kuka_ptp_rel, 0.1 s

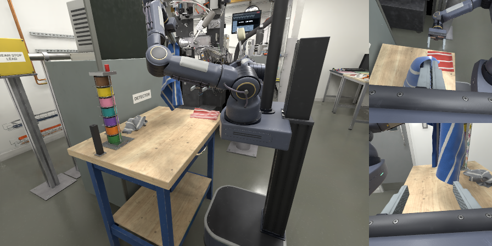R joints 69 64 53 87 11 78 -119, 439 -245 1012, 0 100 -8, 100 0 0, 80. L joints 18 67 119 70 -62 96 -20, 479 3 1324, 1 -76 -65, -100 -4 3, 2. Torso joints 586. Base. Camera -31 907 1247, 42 -83 -37, -90 -44 -3

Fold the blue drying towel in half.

L: PTP_REL {A1 2.15, A2 -2.14, A3 -0.67, A4 1.08, A5 3.52, A6 -1.00, A7 -0.38}
L: GRIP(0.1)
